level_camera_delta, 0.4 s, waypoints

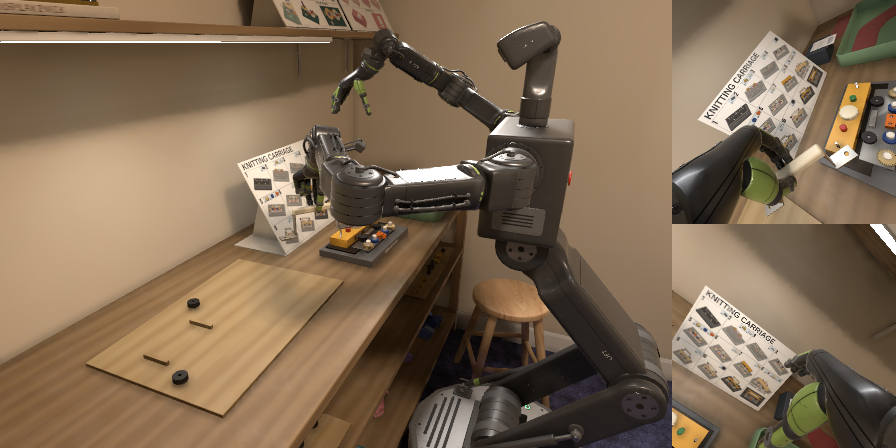R 45 190 1442, 0 100 0, -89 0 45, 96, tips 15 -12 123, 21 106 124, 4 106 125, -13 107 122, -28 104 102. L -58 396 1134, 0 100 1, 41 0 -91, 13, tips 15 -33 124, 23 -61 125, 6 -60 125, -10 -43 56, -22 -42 51. Base. Camera 574, -1 37 93, 100 1 0

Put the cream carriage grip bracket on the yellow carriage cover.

R500500501500500500500t500500500 L576494610499450500488t502481493i498509497m499509496r500500500l501501501 B500500500
